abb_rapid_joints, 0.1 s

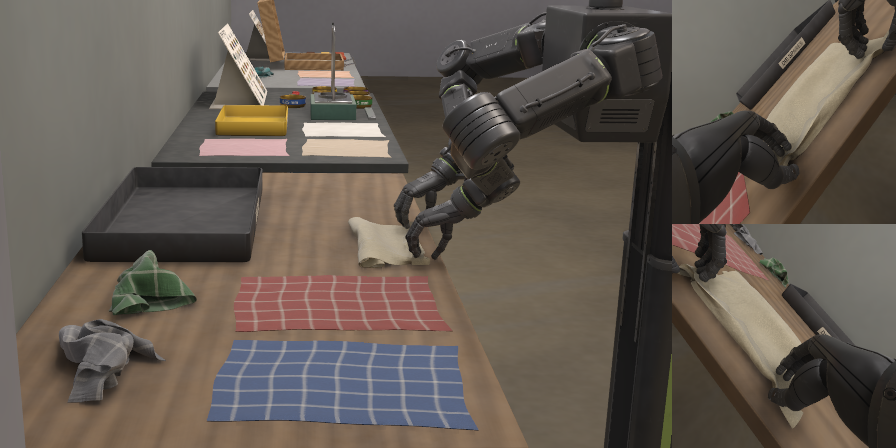R joints 69 58 -124 132 -11 -61 100, 375 -160 20, 17 5 -98, 95 27 17, 19, tips 13 24 105, 18 55 105, 3 55 105, -11 56 102, -23 57 92. L joints 74 28 -127 127 1 -79 112, 373 40 20, 16 -5 -99, -95 27 -17, 20, tips 12 -23 104, 17 -56 105, 3 -56 105, -11 -56 103, -23 -57 91. Torso joints 808. Base. Camera 617 1782 570, -4 -96 -27, -100 3 1
T_ROB_R: MoveAbsJ [68.6,57.9,-123.7,132.3,-11.3,-61.3,100.1], vmax, fine, tool0;
T_ROB_R: g_MoveTo 19.1;
T_ROB_R: Set_thumb [12.7,23.6,104.7];
T_ROB_R: Set_index [17.7,55.4,105.5];
T_ROB_R: Set_middle [3.5,55.3,105.4];
T_ROB_R: Set_ring [-10.8,55.9,102.4];
T_ROB_R: Set_little [-23.4,57.2,92.0];
T_ROB_L: MoveAbsJ [73.6,28.5,-127.1,127.2,0.7,-78.5,111.6], vmax, fine, tool0;
T_ROB_L: g_MoveTo 19.9;
T_ROB_L: Set_thumb [12.4,-23.4,103.9];
T_ROB_L: Set_index [17.2,-55.9,104.9];
T_ROB_L: Set_middle [3.4,-55.9,105.0];
T_ROB_L: Set_ring [-10.6,-55.7,102.6];
T_ROB_L: Set_little [-23.4,-57.3,91.5];
Set_torso [807.8];
Set_base [0.0,0.0,0.0];

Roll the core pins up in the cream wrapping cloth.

T_ROB_R: MoveAbsJ [71.6,58.6,-123.6,134.7,-5.0,-61.6,97.0], vmax, fine, tool0;
T_ROB_R: g_MoveTo 21.1;
T_ROB_R: Set_thumb [12.5,23.1,104.5];
T_ROB_R: Set_index [17.7,56.4,105.5];
T_ROB_R: Set_middle [3.5,56.3,105.4];
T_ROB_R: Set_ring [-10.8,56.9,102.4];
T_ROB_R: Set_little [-23.4,58.0,92.0];
T_ROB_L: MoveAbsJ [75.8,29.3,-125.5,129.6,6.0,-78.3,109.8], vmax, fine, tool0;
T_ROB_L: g_MoveTo 20.8;
T_ROB_L: Set_thumb [12.4,-22.5,103.9];
T_ROB_L: Set_index [17.2,-55.8,104.9];
T_ROB_L: Set_middle [3.4,-56.2,105.0];
T_ROB_L: Set_ring [-10.6,-56.7,101.6];
T_ROB_L: Set_little [-23.4,-58.3,91.5];
Set_base [0.2,0.1,0.0];
